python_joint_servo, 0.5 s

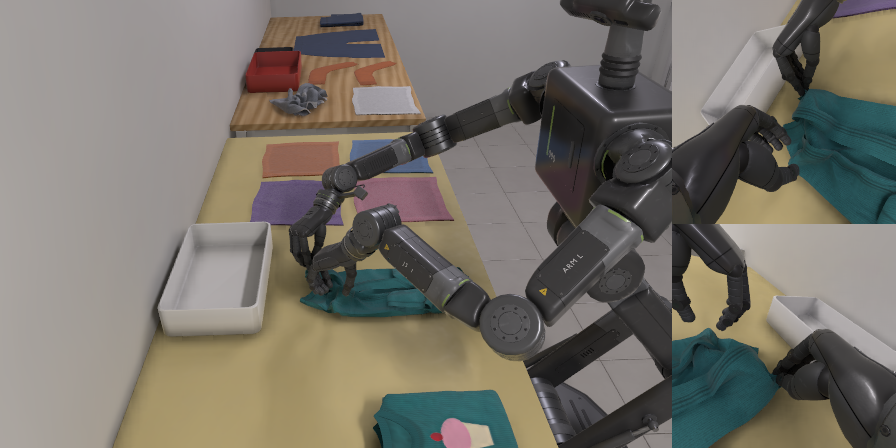R joints 55 30 -63 70 87 -35 -14, 594 -68 44, 1 40 -92, 78 57 26, 0, tips 14 48 123, 22 54 127, 5 47 124, -13 47 122, -27 49 109. L joints 50 24 -53 93 39 -70 20, 535 54 70, -1 0 -100, -85 52 1, 28, tips 15 -25 125, 21 -68 125, 4 -68 126, -12 -69 121, -28 -71 109. Torso joints 301. Base. Camera 535 998 823, 0 -85 -53, -100 2 -3
right.servo_j([0.956, 0.518, -1.101, 1.222, 1.518, -0.610, -0.245])
right.gripper.move(0.000)
right.move_thumb(0.014, 0.048, 0.123)
right.move_index(0.022, 0.054, 0.127)
right.move_middle(0.005, 0.047, 0.124)
right.move_ring(-0.013, 0.047, 0.122)
right.move_little(-0.027, 0.049, 0.109)
left.servo_j([0.866, 0.416, -0.927, 1.615, 0.685, -1.221, 0.350])
left.gripper.move(0.028)
left.move_thumb(0.015, -0.025, 0.125)
left.move_index(0.021, -0.068, 0.125)
left.move_middle(0.004, -0.068, 0.126)
left.move_ring(-0.012, -0.069, 0.121)
left.move_little(-0.028, -0.071, 0.109)
torso.move(0.301)
base.move(0.000, 0.000, 0.000)

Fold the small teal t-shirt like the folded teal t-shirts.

right.servo_j([0.919, 0.512, -1.045, 1.193, 1.622, -0.613, -0.347])
right.move_thumb(0.020, 0.079, 0.104)
right.move_index(0.019, 0.029, 0.115)
right.move_middle(0.005, 0.040, 0.119)
left.servo_j([0.921, 0.328, -0.941, 1.423, 0.733, -1.141, 0.220])
left.move_middle(0.004, -0.069, 0.126)
